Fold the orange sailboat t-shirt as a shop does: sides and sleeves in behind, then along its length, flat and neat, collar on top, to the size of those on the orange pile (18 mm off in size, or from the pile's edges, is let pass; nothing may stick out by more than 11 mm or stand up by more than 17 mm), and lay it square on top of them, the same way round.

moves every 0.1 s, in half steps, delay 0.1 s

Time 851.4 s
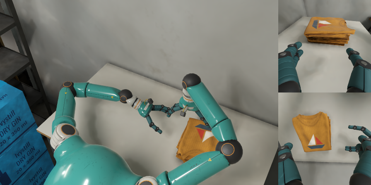C544 R543773480501600503411500545126t500409635i512590636m488590636e569739413 L516806510581544462458500409119t500569645i512432647m488433646e393778544

R513496475 L474472499508500516500
R513496475503502500500 L474472499507500515500
R513496475 L473472496505502513500
R513496475501502498500 L473474496505502513500
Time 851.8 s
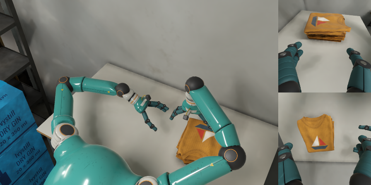C544 R545772475502600504411500546126t500409635i512590636m488590636e570739408 L510801510576554465458500409120t500569645i512432647m488432646e392772544

R512496476e502496472 L473474496507500515500
R513494478501502498500 L473472496507500515500
R513494475 L472472495505500513500
R513494475503502500500 L472474495505500513500
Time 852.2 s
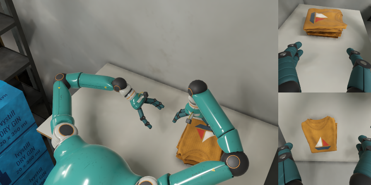C544 R548771470503600505412500547126t500409635i512590636m488590636e571739402 L504796509570563467458500409120t500569645i512432647m488432646e390766543

R512496476 L473474493507500515500
R512496476500502500500 L473474490508500513500
R515496476501502498500 L471476492505500513500
R512494476501502498500 L471478492505500513500
